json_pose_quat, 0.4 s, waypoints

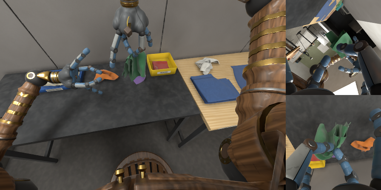R 562 -45 349, 0 0 -100, 82 57 0, 1, tips 0 -11 175, 116 0 177, 2 9 173, -116 0 177. L 569 148 232, 0 -99 -10, 100 0 0, 30, tips 0 25 179, 146 0 157, 0 -25 179, -146 0 158. Base. Head -10 54. Camera 108 -11 649, 58 -10 -81, -17 -99 0
{"right": {"position": [0.562, -0.045, 0.349], "rotation": [0.001, -0.462, -0.887, -0.002], "gripper": 0.001, "thumb": [0.000, -0.011, 0.175], "index": [0.116, 0.000, 0.177], "middle": [0.002, 0.009, 0.173], "ring": [-0.116, 0.000, 0.177]}, "left": {"position": [0.569, 0.148, 0.232], "rotation": [0.473, 0.525, 0.525, -0.474], "gripper": 0.030, "thumb": [0.000, 0.025, 0.179], "index": [0.146, 0.000, 0.157], "middle": [0.000, -0.025, 0.179], "ring": [-0.146, 0.000, 0.158]}, "base": [0.000, 0.000, 0.000], "head": [-0.172, 0.942]}

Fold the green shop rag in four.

{"right": {"position": [0.563, -0.043, 0.351], "gripper": 0.000, "thumb": [0.000, -0.004, 0.171], "middle": [0.000, 0.000, 0.168]}, "left": {"rotation": [0.474, 0.524, 0.525, -0.475], "middle": [0.000, -0.025, 0.178]}}
